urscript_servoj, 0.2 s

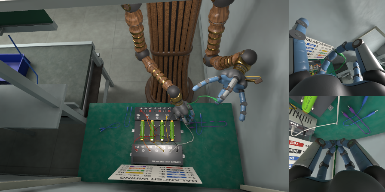R joints -70 -1 37 105 5 -67 -59, 592 108 192, 47 39 -79, -12 91 39, 6, tips 0 -12 178, 11 0 178, 0 13 178, -14 0 178. L joints 16 8 1 143 55 -73 162, 643 176 700, 82 -57 -1, 6 7 100, 4, tips 0 12 162, 116 0 177, 1 -12 162, -116 0 177. Torso joints 623. Base. Camera 934 -63 1466, -39 -11 -92, -4 99 -10
servoj([-1.2215, -0.0200, 0.6487, 1.8407, 0.0932, -1.1647, -1.0223]) # right
rq_move(247) # right
set_thumb([0.000, -0.012, 0.178]) # right
set_index([0.011, 0.000, 0.178]) # right
set_middle([0.000, 0.013, 0.178]) # right
set_ring([-0.014, 0.000, 0.178]) # right
servoj([0.2714, 0.1423, 0.0112, 2.4923, 0.9540, -1.2703, 2.8212]) # left
rq_move(249) # left
set_thumb([0.000, 0.012, 0.162]) # left
set_index([0.116, 0.000, 0.177]) # left
set_middle([0.001, -0.012, 0.162]) # left
set_ring([-0.116, 0.000, 0.177]) # left
set_torso([0.623])
set_base([0.000, 0.000, 0.0000])

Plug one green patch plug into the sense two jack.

servoj([-1.2079, -0.0510, 0.6429, 1.8892, 0.0758, -1.2333, -0.9348]) # right
rq_move(255) # right
set_thumb([0.000, 0.003, 0.168]) # right
set_index([-0.012, 0.000, 0.163]) # right
set_middle([0.000, -0.009, 0.163]) # right
set_ring([0.008, 0.000, 0.163]) # right
servoj([0.2521, 0.1302, -0.0050, 2.4399, 0.9762, -1.2702, 2.8009]) # left
rq_move(255) # left
set_thumb([0.000, 0.000, 0.153]) # left
set_index([0.116, 0.000, 0.176]) # left
set_middle([-0.002, 0.006, 0.148]) # left
set_ring([-0.117, 0.000, 0.176]) # left
set_base([0.000, 0.000, 0.0003])
